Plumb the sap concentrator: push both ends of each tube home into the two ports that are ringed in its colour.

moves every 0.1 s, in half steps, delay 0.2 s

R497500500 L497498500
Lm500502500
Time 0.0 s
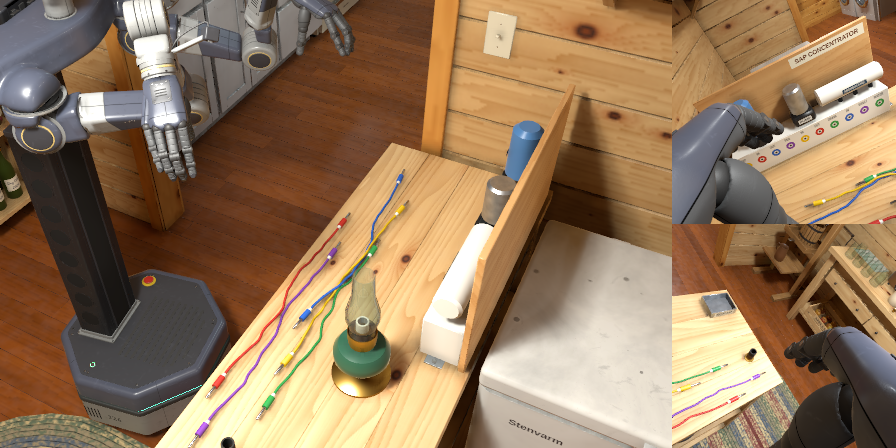C543 R436690504515599499513497401096t515488623i521606624m504606625r487607622l472604602e421705570 L493700612509593465415525546096t515512623i521394624m504394625r487393622l472396602e450730669

Li498500500m500519499r500511501l500502501
Li496500500m500544485r500542494l502524507
Li495500500m502554462r502563467l506554496
Lm502540457r503550448l507560468
Li498500500m502517470l505537455
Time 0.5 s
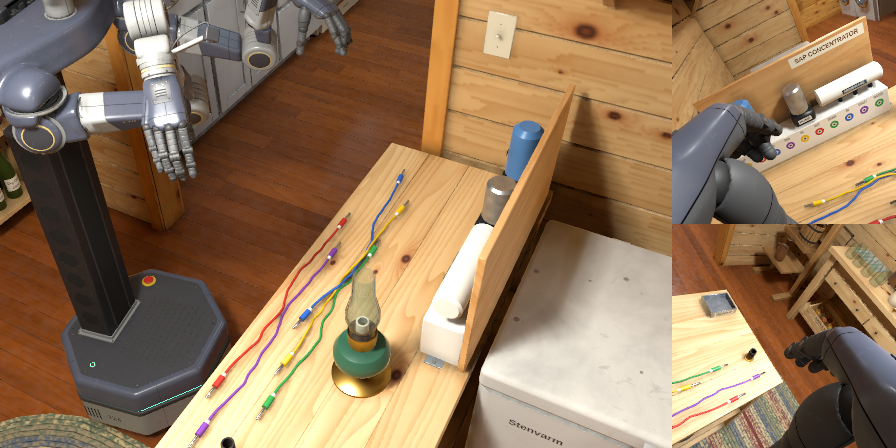C543 R436690504515599499513497401096t515488623i521606624m504606625r487607622l472604602e421705570 L493700612509593465415525546080t515512623i517394624m504440608r488439613l474425609e451730669

Ll501510465
Lm500501494l500500486
Lm500500495r500499495l500499494
Rm500498500
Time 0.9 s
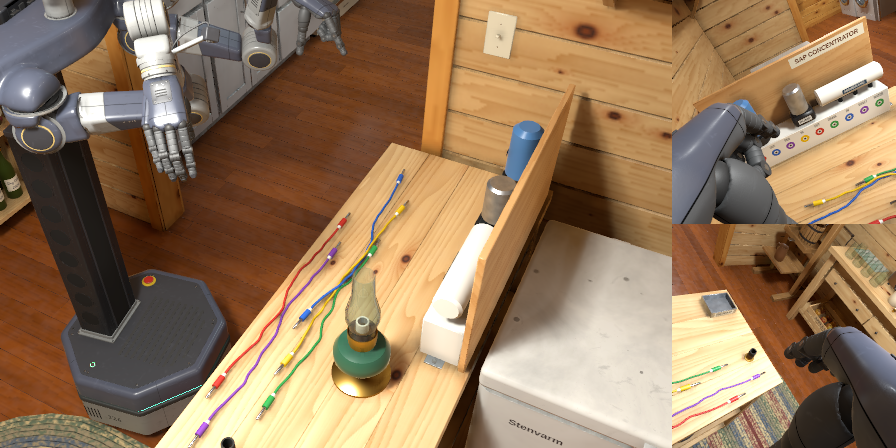C543 R436690504515599499513497401096t515488623i521606624m504606625r487607622l472604602e421705570 L493700612509593465415525546071t515512623i515395624m506457578r490461571l478462564e451730669

Ri498500500m500481499r500489501l500498501 Lr500500498
Ri496500500m500456485r500458494l502476507 Lr500500499
Ri495500500m502445462r502437467l506446496
Rm502460457r503450448l507440468
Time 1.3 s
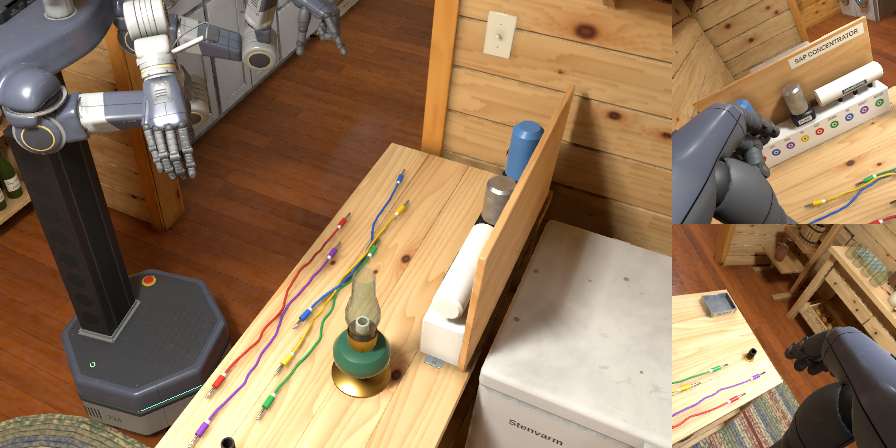C543 R436690504515599499513497401096t515488623i520606624m504593625r487599622l472602603e421705570 L493700612509593465415525546072t515512623i515394624m506457574r490460567l479461560e451730669

Ri498500500m502483470l505463455
Rr501497480l501490465
Rm500499494l500500486
Rm500500495r500501495l500501494
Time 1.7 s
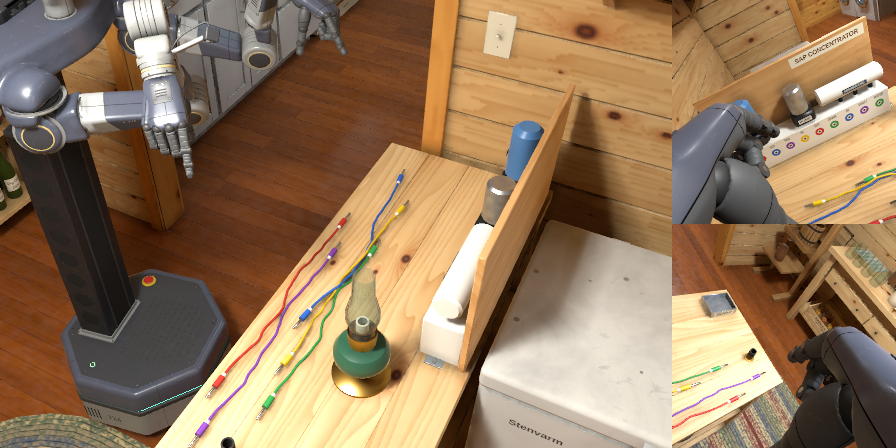C543 R436690504515599499513497401071t515488623i516605624m506543580r490539572l479538570e421705570 L493700612509593465415525546072t515512623i515394624m506457574r490460566l479461560e451730669

R496498498
R496494495498500497500r500500498
R495490489494502495500r500500499e502506486
R492484481490504493500e504512478
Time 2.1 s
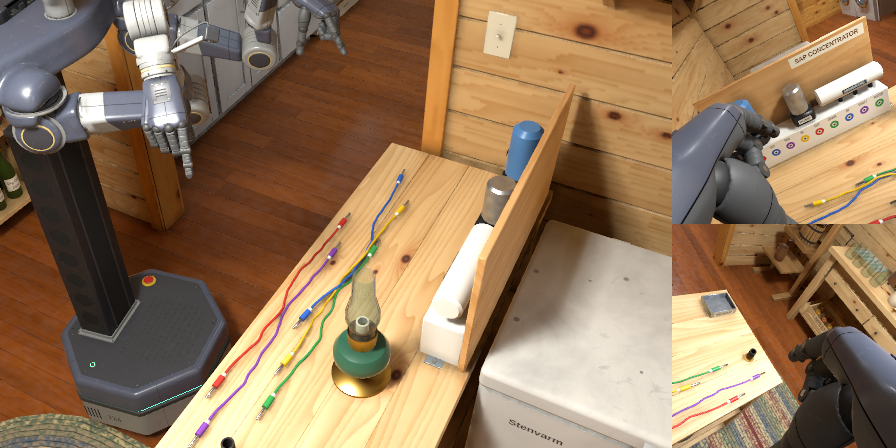C543 R436690504515599498513497401072t515488623i515605624m506543574r490540567l478539560e421705570 L493700612509593465415525546072t515512623i515394624m506457574r490460566l479461560e451730669

R489476474486506491500e504512468
R487468468483506487500e504518458
R484462464477506485500e503520449
R483456463471506484500e500522446
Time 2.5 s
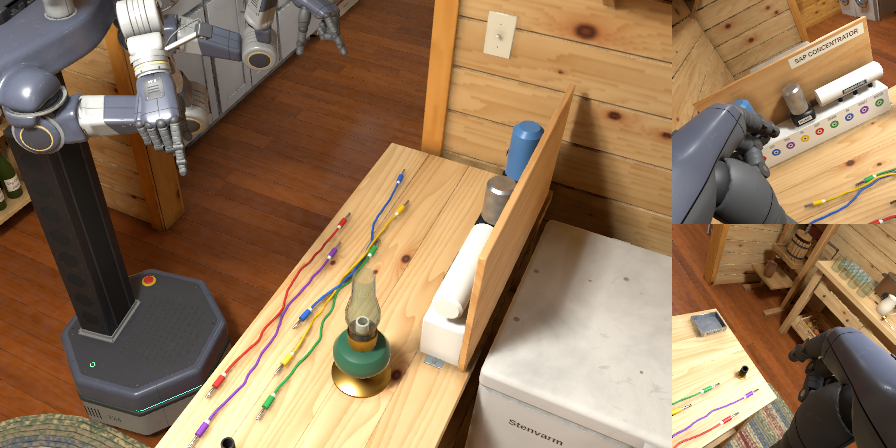C543 R435685499521597489509487401072t515488623i515606624m506543574r490540566l479539560e422707566 L493700612509593465415525546072t515512623i515394624m506457574r490460566l479461560e451730669

R481448464468504483500e498524435
R481440467464504484500e494520430
R481434474461504486500e487524428
R483430483457502489500e483524421
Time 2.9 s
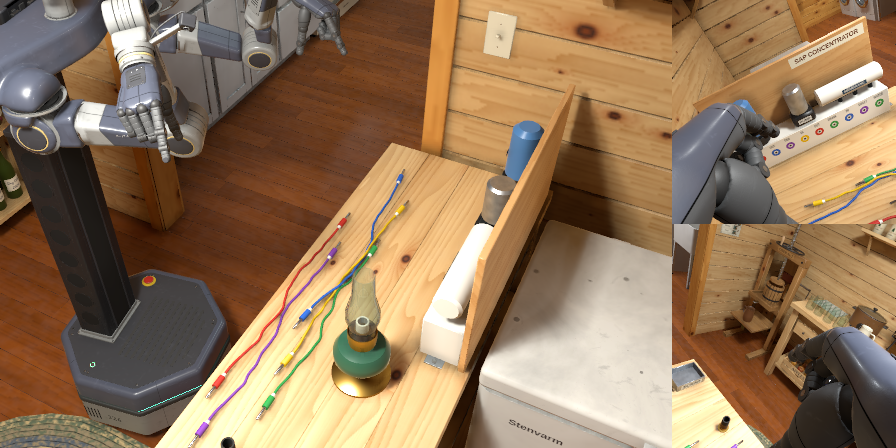C543 R432674490531589466502464407072t515488623i515606624m506543574r490540566l479539560e422711553 L493700612509593465415525546072t515512623i515394624m506457574r490460566l479461560e451730669

R485426493453500489500e476518419
R491426504451498493500e469516416
R499430516450496499500e462514414
R507436527448494503500e455510414
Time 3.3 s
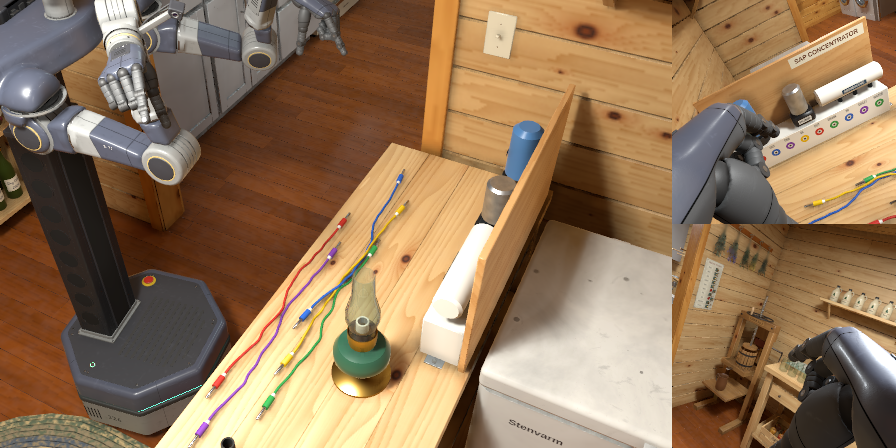C543 R429658486537569438497434425072t515488623i515606624m506543574r490540566l479539560e418715535 L493700612509593465415525546072t515512623i515394624m506457574r490460566l479461560e451730669

R517448534449492507500e450504420
R529464541452490515500e445500424
R539484541454490521500e436494425
R550506538457490526500e431492429
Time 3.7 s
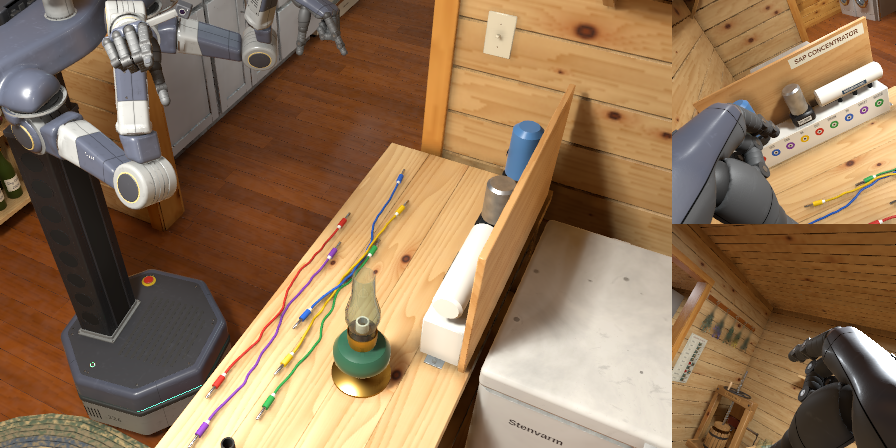C543 R433644492538542418504410456072t515488623i515606624m506543574r490540566l479539560e408716517 L493700612509593465415525546072t515512623i515394624m506457574r490460566l479461560e451730669

R555530532461488531500e427490437
R558552522467488536500e426490442
R557572511472490540500e424484449
R553592494479492542500e417478454
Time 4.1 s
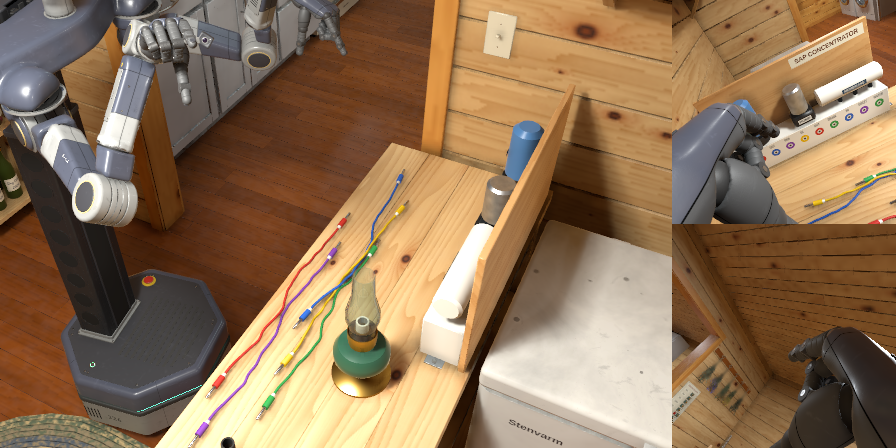C543 R445647499538523410527405487072t515488623i515606624m506543574r490540566l479539560e393714501 L493700612509593465415525546072t515512623i515394624m506457574r490460566l479461560e450730669

R542610480486494545500e419474462
R529628465492498547500e422476470
R515638452498500548500e421474476
R495646442504504546500e422478480
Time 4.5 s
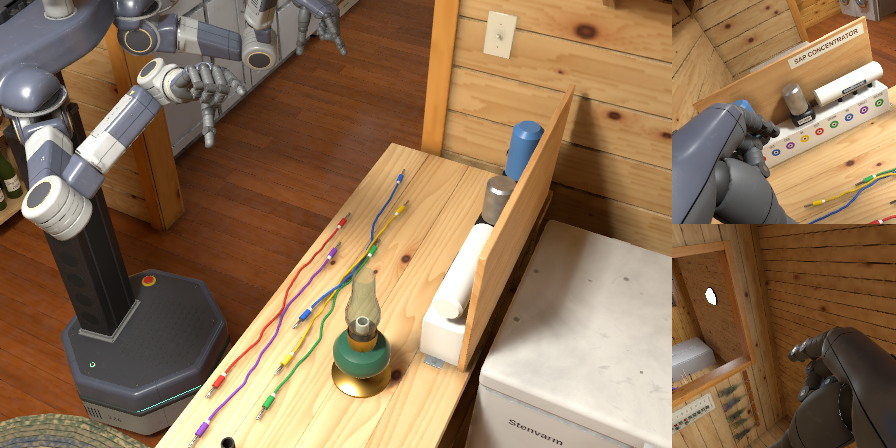C543 R456670496534522409558419503072t515488623i515606624m506543574r490540566l479539560e375710490 L493700612509593465415525546072t515512623i515394624m506457574r490460566l479461560e450730669

R475652434510506545500e425478488
R457652433514510544500e427476491
R438646434518512542500e434478498
R426640438521514539500e440480502
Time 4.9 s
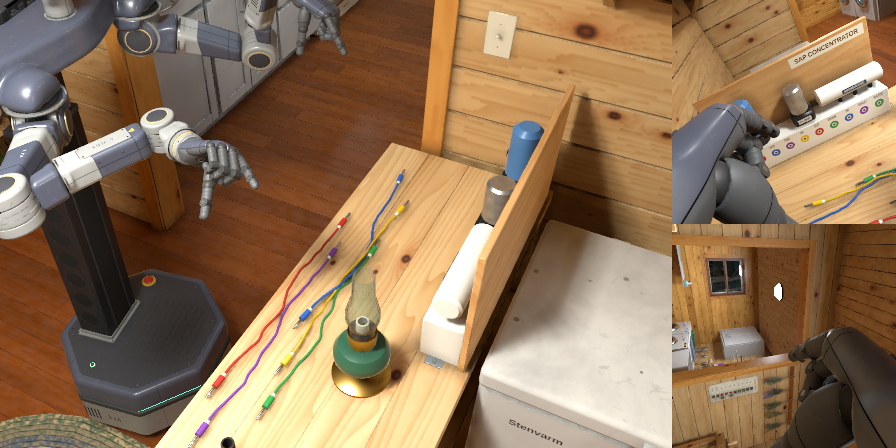C543 R453704482520535409583444497072t515488623i515606624m506543574r490540566l479539560e357704486 L493700612509593465415525546072t515512623i515394624m506457574r490460566l479461560e451730669

R416630445521516536500e446480504
R410616454522518531500e456482507
R407604463521518526500e459484508
R410590471519518523500e463486507
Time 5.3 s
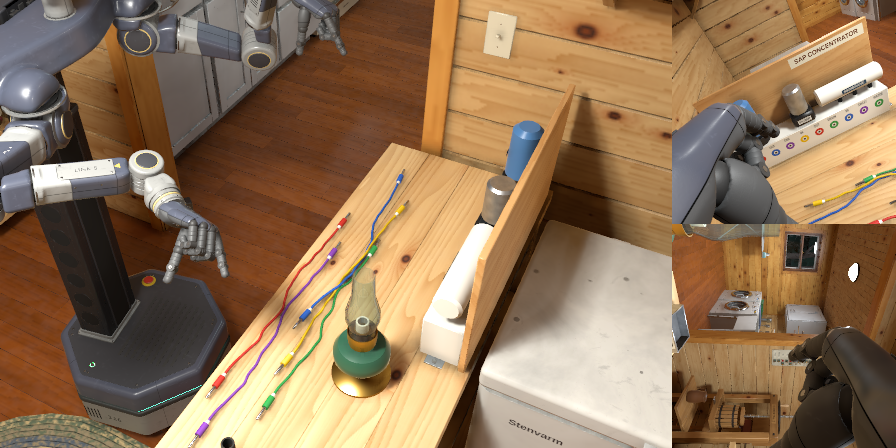C543 R435736469497551414594472480072t515488623i515606624m506543574r490540566l479539560e343700486 L493700612509593465415525546072t515512623i515394624m506457574r490460566l479461560e451730669

R417576481518516519500e471488508
R426562487516514516500e476490508
R437548491512512513500e482494506
R449536495510510510500e486494505
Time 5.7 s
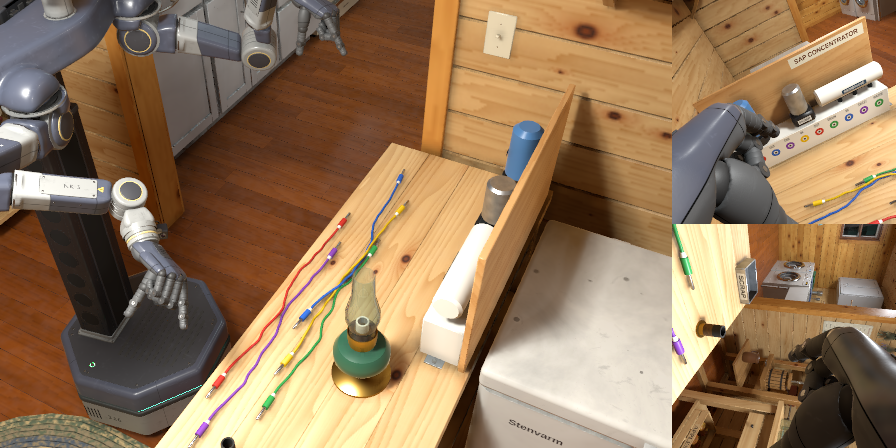C543 R415756463478561424593492466072t515488623i515606624m506543574r490540566l479539560e333696488 L493700612509593465415525546072t515512623i515394624m506457574r490460566l479461560e450730669

R464524499506508505500e492496503
R481510501504504502500
R494502502501502502500
hold
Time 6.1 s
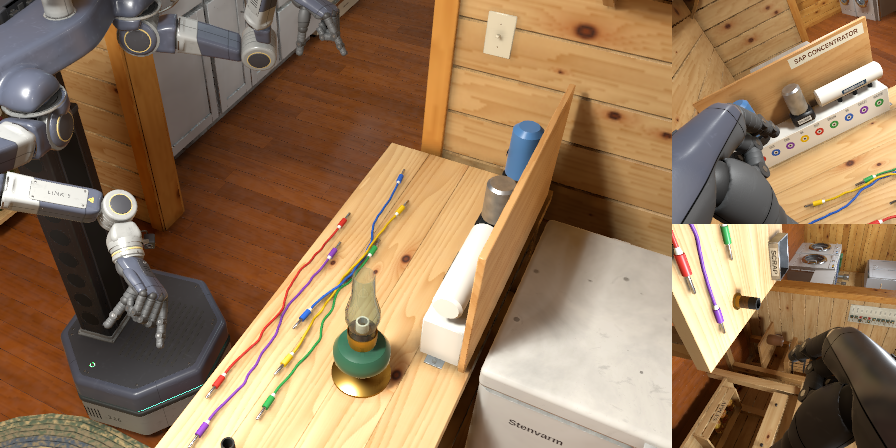C543 R405763462469564430591500459072t515488623i515606624m506543574r490540566l479539560e329695489 L493700612509593465415525546072t515512623i515394624m506457574r490460566l479461560e450730669

hold
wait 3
R498496504
hold
R497496502
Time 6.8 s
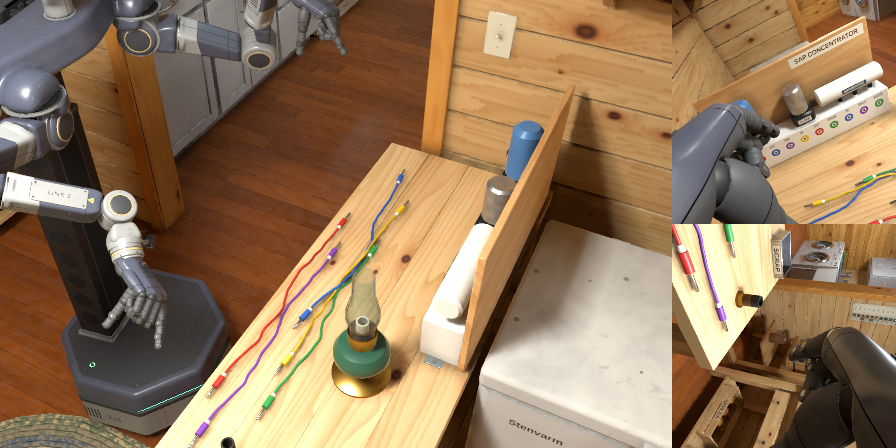C543 R405764462468564430591500458072t515488623i515606624m506543574r490540566l479539560e329695489 L493700612509593465415525546072t515512623i515394624m506457574r490460566l479461560e451730669

hold
hold
hold
L499504498
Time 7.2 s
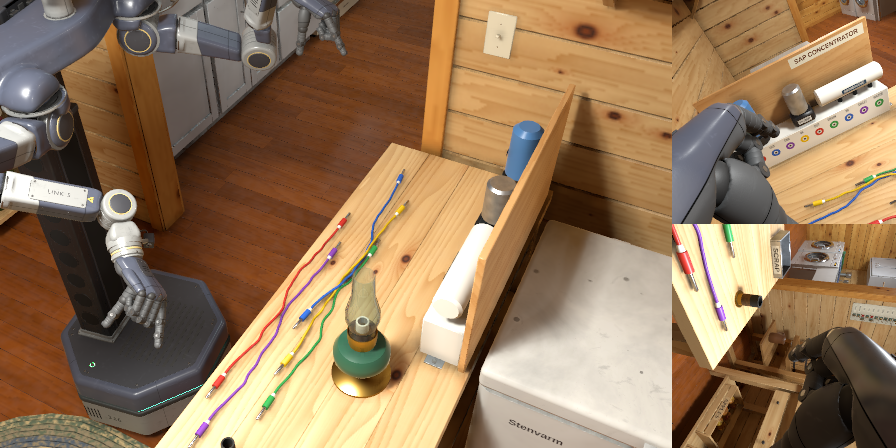C543 R405763462468564430591500458072t515488623i515606624m506543574r490540566l479539560e329695489 L493700612509593465415525546072t515512623i515394624m506457574r490460566l479461560e451730669

L502516489504498502500e500510483
L504532475508498504500e499514468
L504548460511496505500e495528452
L500562448515494504500e491534440
L494576437521494505500e486538429
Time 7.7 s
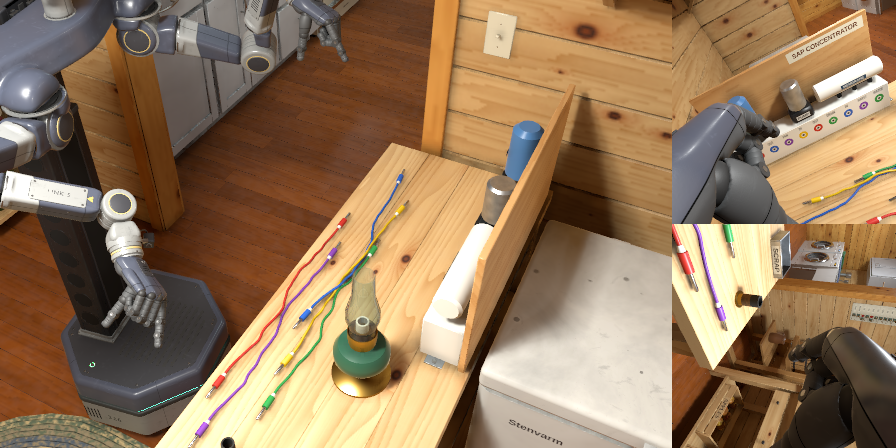C543 R405763462468564430591500458072t515488623i515606624m506543574r490540566l479539560e329695489 L494704609507594468414522546072t515512623i515394624m506457574r490460566l479461560e450731666

L486586429525496504500e477542420
L473594425530496503500e466546416
L459598426533496501500e458548414
L447598427536496499500e449550419
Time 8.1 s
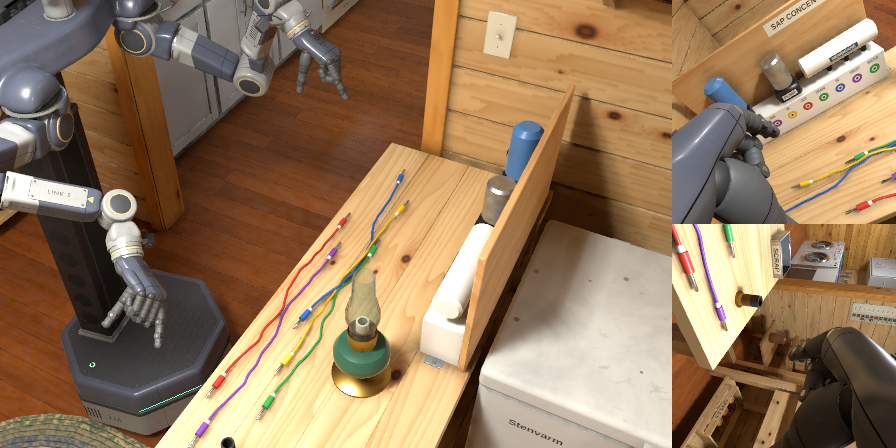C543 R405763462468564430591500458072t515488623i515606624m506543574r490540566l479539560e329695489 L493721595505598483411512545072t515512623i515394624m506457574r490460566l479461560e447740650

L438594434536496496500e441548424
L429586443536498491500e435546434
L424578453536500489500e433544445
L423566462535502487500e434538454
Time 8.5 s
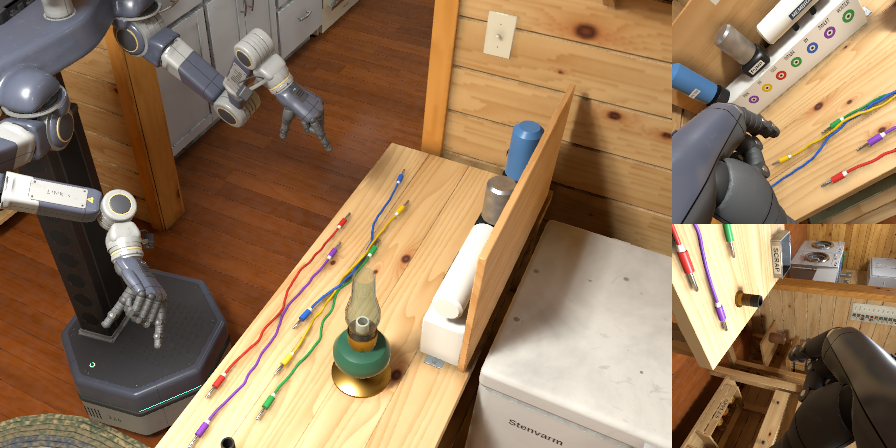C543 R405763462468564430591500458072t515488623i515606624m506543574r490540566l479539560e329695489 L482743579505599510410500544072t515512623i515394624m506457574r490460566l479461560e436751632

L426552472531502485500e437534464
L433540479526502484500e444530474
L443530486521504485500e454524481
L455522493516504488500e465516489
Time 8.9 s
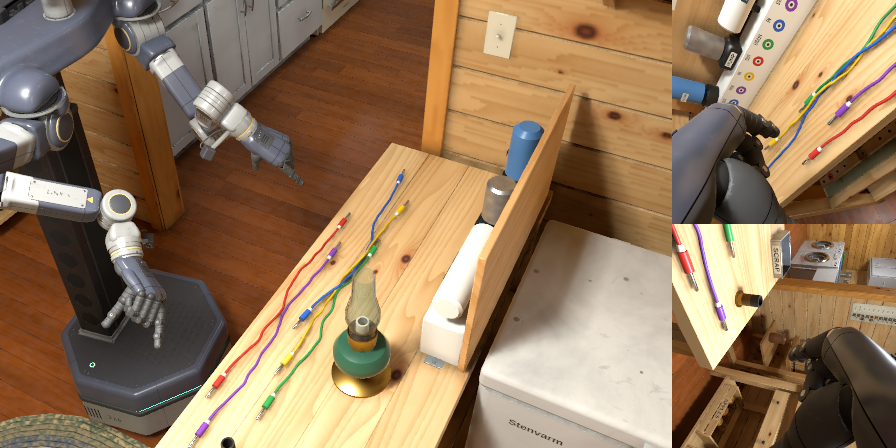C543 R405763462468564430591500458072t515488623i515606624m506543574r490540566l479539560e329695489 L465758571515592536410497544072t515512623i515394624m506457574r490460566l479461560e421760622

L470514497510502493500e477510492
L484506499505500496500
hold
hold
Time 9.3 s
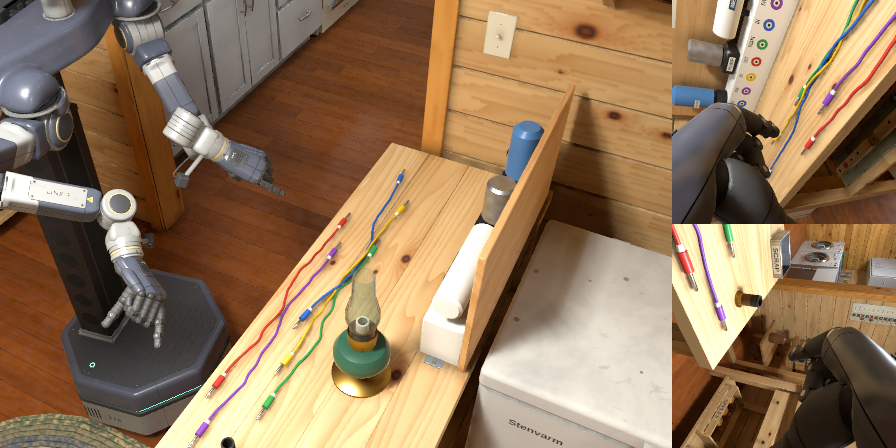C543 R405763462468564430591500458072t515488623i515606624m506543574r490540566l479539560e329695489 L456763569524585546411500546072t515512623i515394624m506457574r490460566l479461560e413765619

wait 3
L498498504
hold
L498498504
L498498504
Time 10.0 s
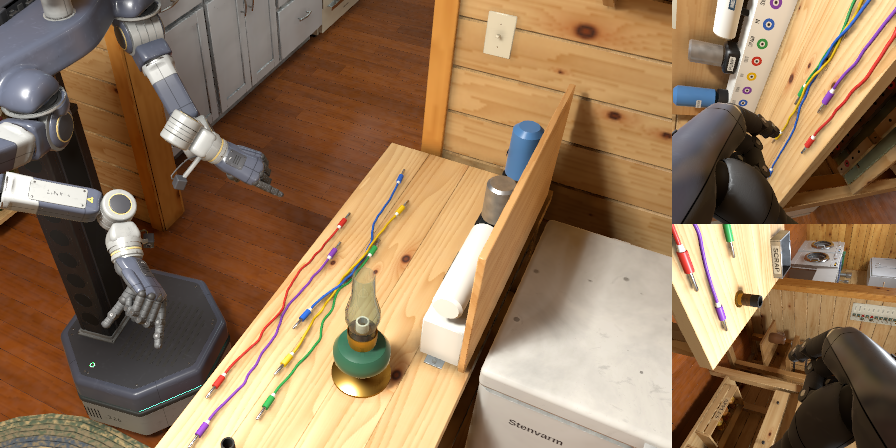C543 R405763462468564430591500458072t515488623i515606624m506543574r490540566l479539560e329695489 L455763569524585547411500546072t515512623i515394624m506457574r490460566l479461560e412765619

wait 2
Re489530495
R500498503e475566493
Re470588497
Re476590500
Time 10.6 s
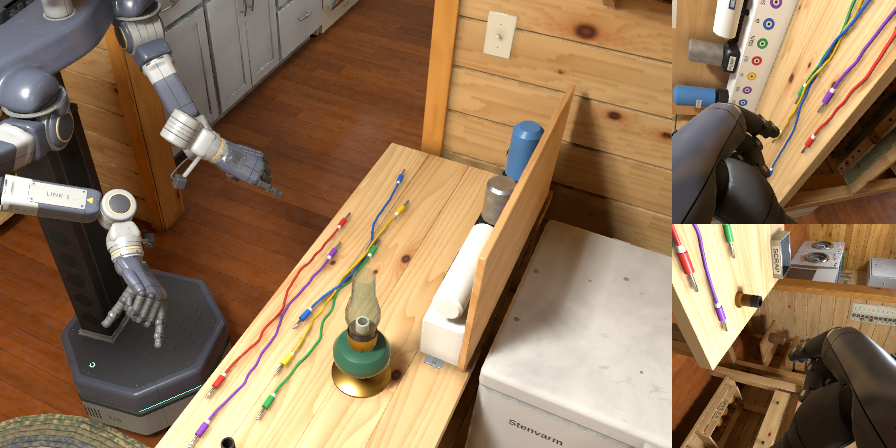C543 R405763462468564430591500459072t515488623i515606624m506543574r490540566l479539560e328697489 L455763569524585547411500546072t515512623i515394624m506457574r490460566l479461560e412765619

Re482588506
Re488590511
Re490594517
Re495590521
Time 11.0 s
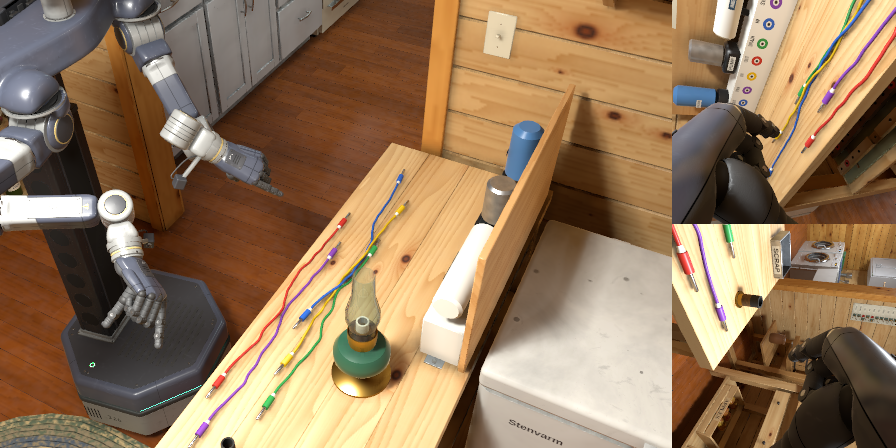C543 R405763462468564430591500458072t515488623i515606624m506543574r490540566l479539560e322717489 L455763569524585547411500546072t515512623i515394624m506457574r490460566l479461560e413765619

Re501590526
Re509588530
Re513584535
Re518580539
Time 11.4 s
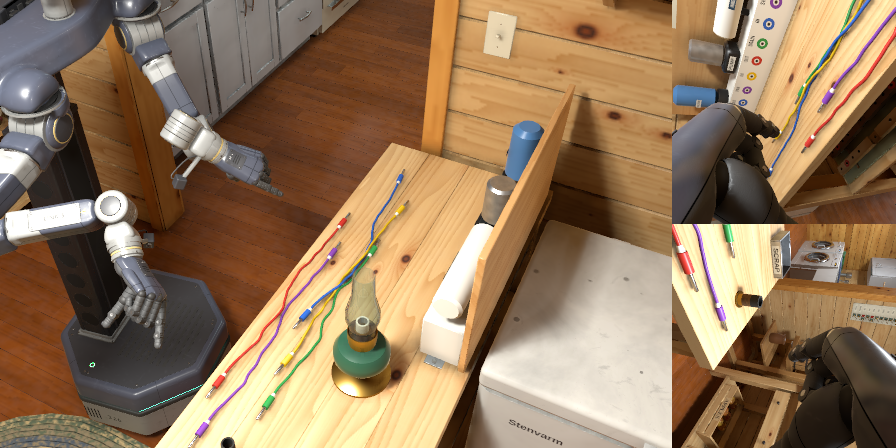C543 R405763462468564430591500458072t515488623i515606624m506543574r490540566l479539560e321737494 L455763569524585547411500546072t515512623i515394624m506457574r490460566l479461560e412765619

Re522576541
Re529572543
R500498503e533568545
Re534562547
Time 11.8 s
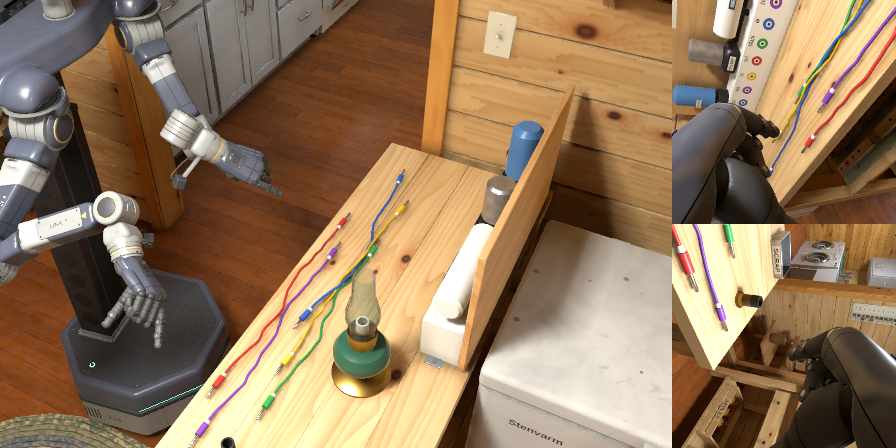C543 R405763462468564430591500458072t515488623i515606624m506543574r490540566l479539560e325755502 L455763569524585547411500546072t515512623i515394624m506457574r490460566l479461560e412765619

Re537556548
Re532542541
hold
hold
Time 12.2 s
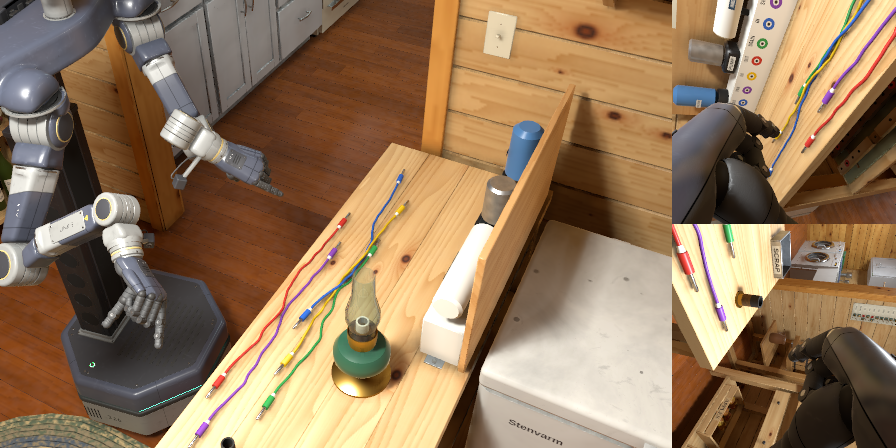C543 R405763462468564431591500458072t515488623i515606624m506543574r490540566l479539560e333769513 L455763569524585547411500546072t515512623i515394624m506457574r490460566l479461560e412765619

hold
hold
B506502499
B515504498
B526507498
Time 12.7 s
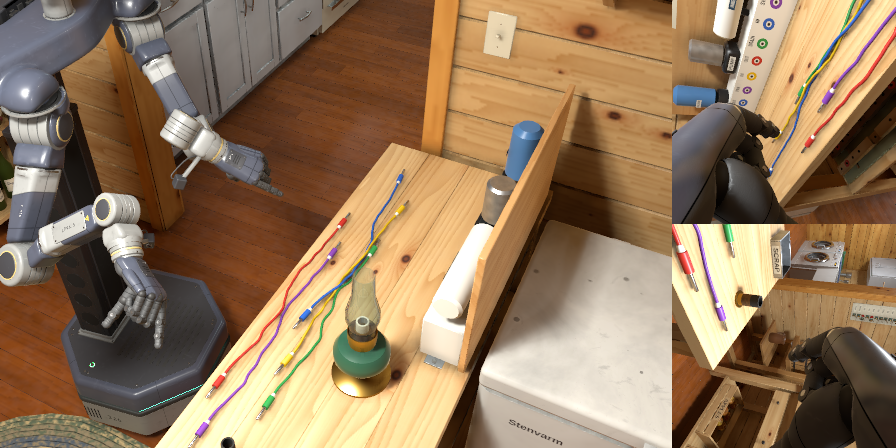C543 R405763462468564430591500458072t515488623i515606624m506543574r490540566l479539560e334771516 L455763569524585547411500546072t515512623i515394624m506457574r490460566l479461560e412765619

B535509497
R507502503 B543512496
B549513495
B553514495
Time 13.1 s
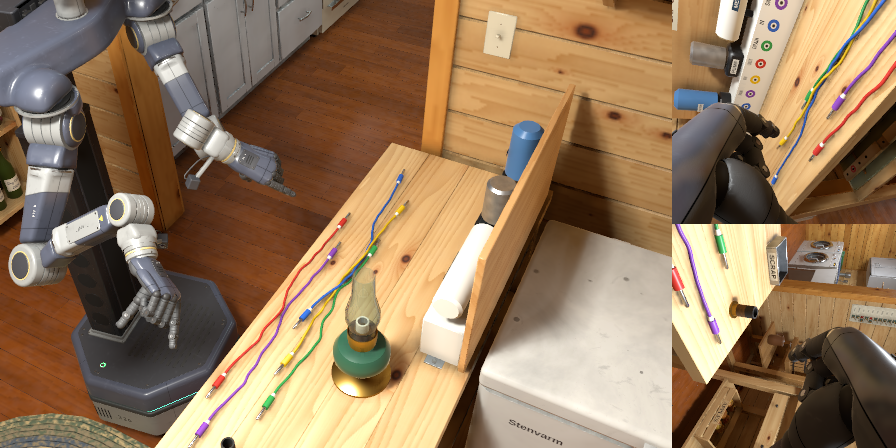C543 R414763461468564430591500458072t515488623i515606624m506543574r490540566l479539560e345771515 L465763568525585547412500547072t515512623i515394624m506457574r490460566l479461560e423765618

B555515494
B554515494
B551514495
B547512496
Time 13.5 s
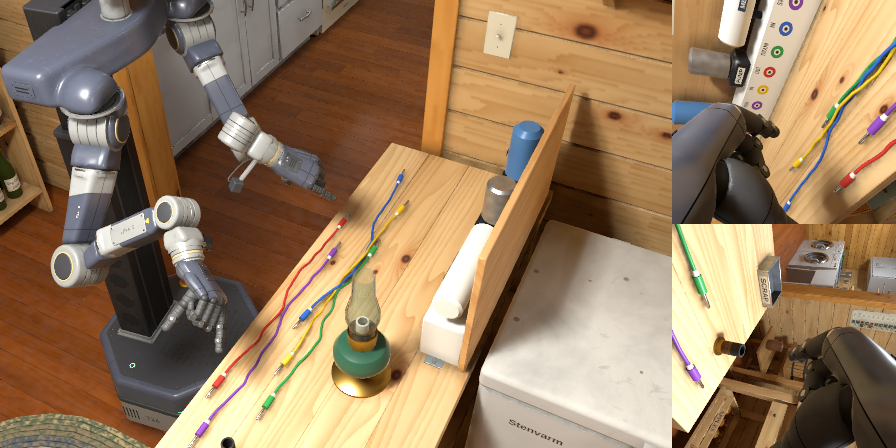C543 R436763459466564431590500456072t515488623i515606624m506543574r490540566l479539560e367771514 L489763565525585547412500548072t515512623i515394624m506457574r490460566l479461560e447765616

B540510496
B532508496
B523506498
B513504499
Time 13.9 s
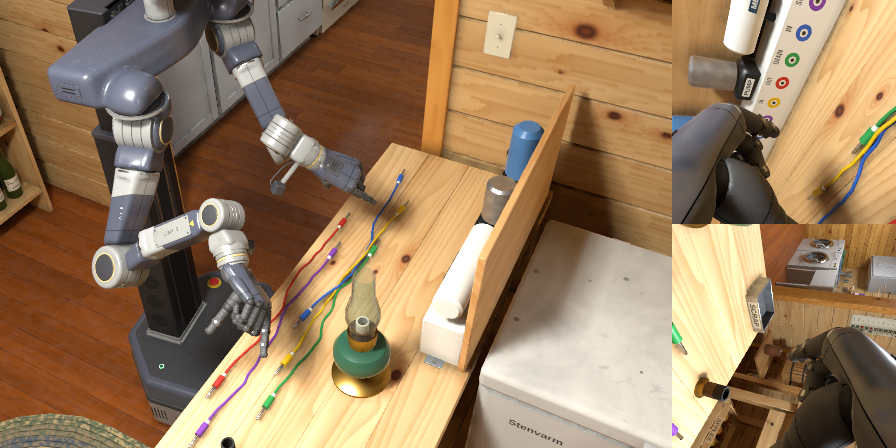C543 R456763457465564432589500455072t515488623i515606624m506543574r490540566l479539560e387772513 L511763562526585546413499549072t515512623i515394624m506457574r490460566l479461560e469765613

hold
hold
hold
hold
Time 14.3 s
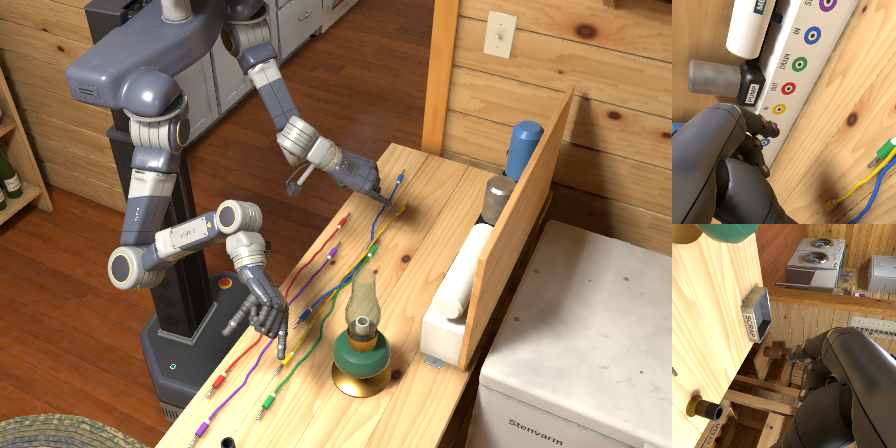C543 R462763456465564432589500454072t515488623i515606624m506543574r490540566l479539560e393772513 L517763561526585546413500550072t515512623i515394624m506457574r490460566l479461560e476765612

hold
hold
hold
hold
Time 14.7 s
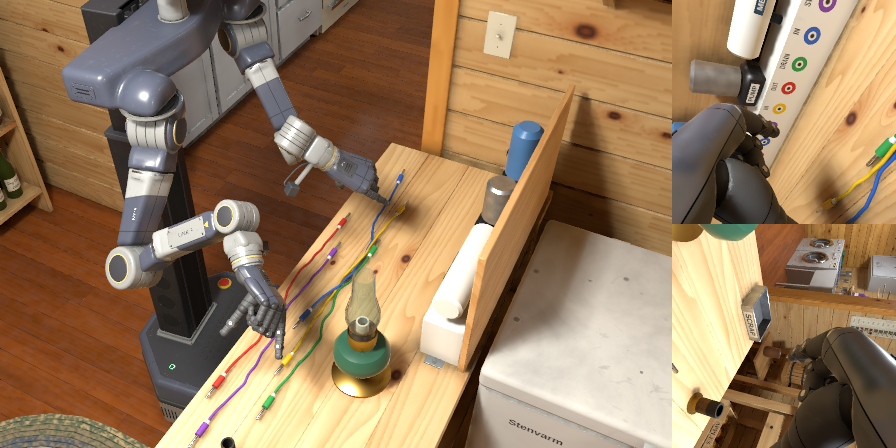C543 R462763456465564432589500454072t515488623i515606624m506543574r490540566l479539560e393772513 L516763561526585546413500550072t515512623i515394624m506457574r490460566l479461560e476765613

hold
hold
R503514500t500507502i500493502 L503516500t500493502i500507502
R505536496t500512501i500489501 L506538498t500488501i500511501
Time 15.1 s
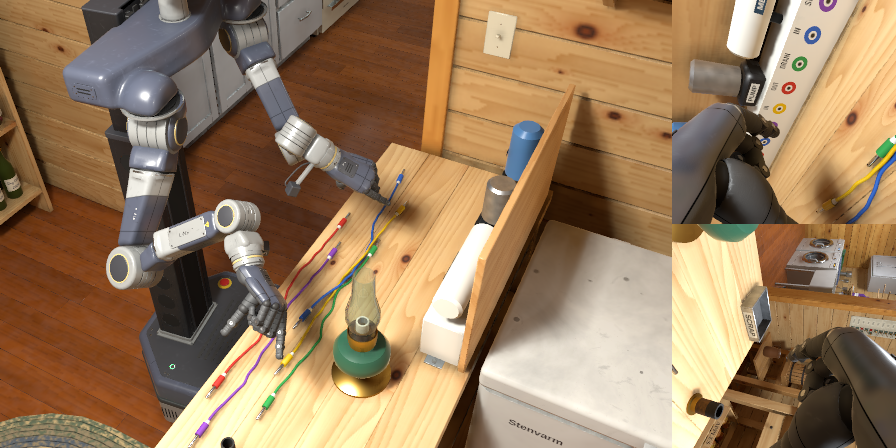C543 R462763456465564432589500454072t515488623i515606624m506543574r490540566l479539560e394772513 L516763561526585546413500550072t515512623i515394624m506457574r490460566l479461560e476765612

R508568491t500511501i500488501 L511568494t500489501i500512501
R513592487t500511500i500488500 L514592489t500489500i500512500
R513598487499502498500t500510500i500488500e496524547 L514598489t500490500i500512500
R511588489t500511500i500488500 L514590492t500489500i500512500
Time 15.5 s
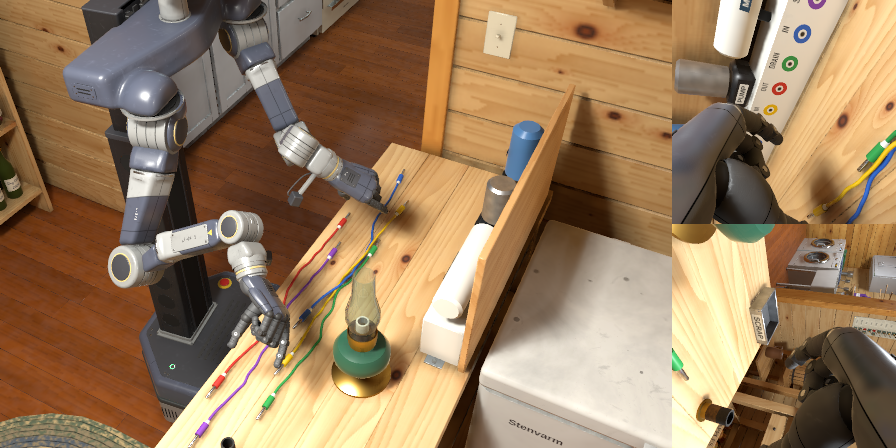C543 R463772455465564432589500454055t515499625i515594625m506543574r490540566l479539560e393775518 L518772559526585546413500550055t515501625i515406625m506457574r490460566l479461560e474768615

R508562494t500511500i500488500 L511564494t500489500i500512500
R505538496t500510500i500488500 L505536496t500490500i500512500
R500516500t500509500i500488500 L502516499t500490500i500512500
Rt500509500i500495500 Lt500491500i500505500
